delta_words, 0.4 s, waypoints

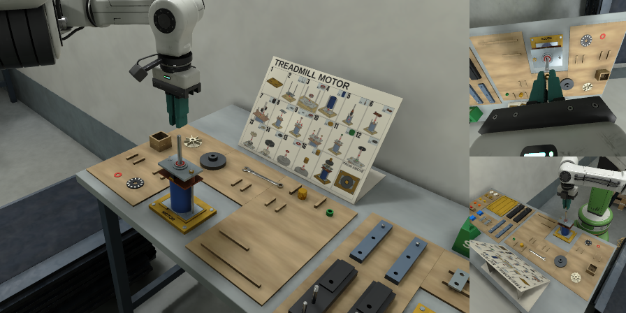R -111 428 798, 0 100 0, -80 0 60, 9. Base. Camera 686, 2 55 84, 100 -3 0

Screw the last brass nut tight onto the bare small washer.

R left 27 down 22 away 22 ccw 44 close 3 B500500500
